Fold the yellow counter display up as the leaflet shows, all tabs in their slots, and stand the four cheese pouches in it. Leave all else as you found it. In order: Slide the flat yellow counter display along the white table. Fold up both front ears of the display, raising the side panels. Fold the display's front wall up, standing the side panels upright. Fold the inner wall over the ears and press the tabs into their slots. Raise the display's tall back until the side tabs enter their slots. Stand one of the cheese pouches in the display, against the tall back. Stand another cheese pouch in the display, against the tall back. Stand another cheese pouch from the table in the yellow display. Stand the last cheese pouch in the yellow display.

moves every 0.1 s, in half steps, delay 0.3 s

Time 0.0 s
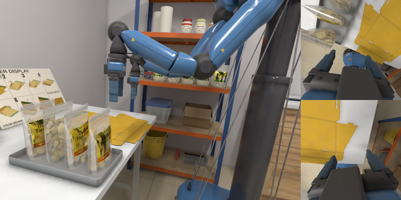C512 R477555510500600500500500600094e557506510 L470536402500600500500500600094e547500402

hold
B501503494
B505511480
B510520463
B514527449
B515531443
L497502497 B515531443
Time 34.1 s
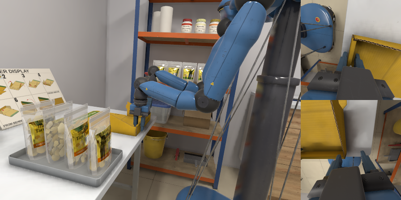C512 R503570509492599493511508599060e582532498 L491585450500600500403500525018e556531404

R444502528473510517460
R439504518473512517471
R435506512473512517500 L501504498499500502500
R434506510473512518500 L503504499502500513500
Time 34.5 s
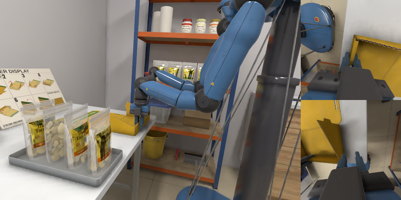C512 R495569519479594473517531594022e580531504 L491585450500600500403500525013e556531404

R434506510473512518500 L503502499506500525500
R434504510473512517500 L505502497507500530500
R434504510473510517500 L505502497507500530500
R434504510473510518500 L505502497507500530500
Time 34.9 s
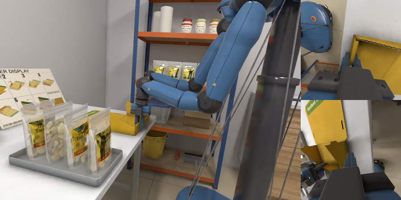C512 R482570521466585459520549585000e573528510 L491585450496600501403496525013e558532403

R433504512473512518500 L504502499508500532500
R434504510473512518500 L504504499508500532500
R434502503475510517500 L504502499508502528500
R432500484484508511500 L503502499505502516500
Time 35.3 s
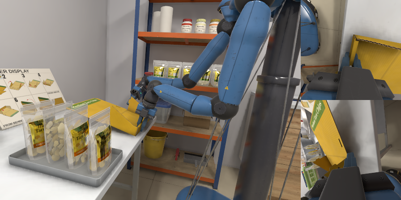C512 R466572524451567444518570569000e565523517 L492585450470595508408469523013e569534396

R435498460
R452496442
R470490439500500500500
R480478464499498497500 L500504500498500493500
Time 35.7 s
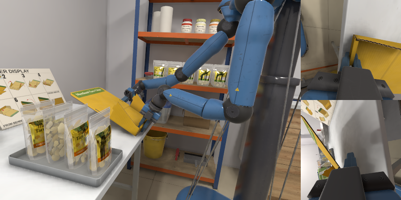C512 R451572523441552439514582556000e553514523 L493585450455588512415453522013e578535389

R482464492499496497500 L500504500496500486500
R484456503499494497500 L498504499496500482500
R494456500499494496500 L497504501494500479500
R508460496498490493500 L498506499492502474500
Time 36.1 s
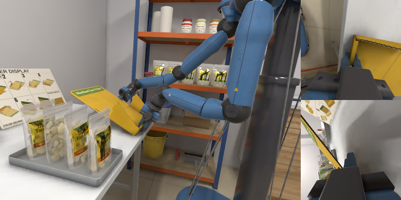C512 R444568513442553438515582555000e548511519 L492585450458590511413456522013e577535390

R521468492497484489500 L498506499488502467500
R534474492496480486500 L500508500487502462500
R542482489496480488500 L500510500485502461500
R544492487497482489500 L501512498488502467500
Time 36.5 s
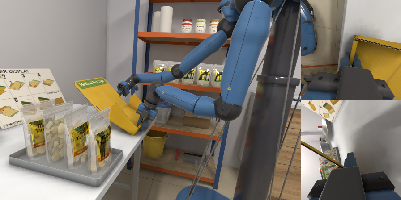C512 R444559513449554434515582556000e546509520 L492585450472595509407470523015e572534394

R546500488497484489500 L501512498492500472500
R546504488497484489500 L501512498494500475500
R546510488497484489500 L501514498494500479500
R542516489497486491500 L501514498496500486500
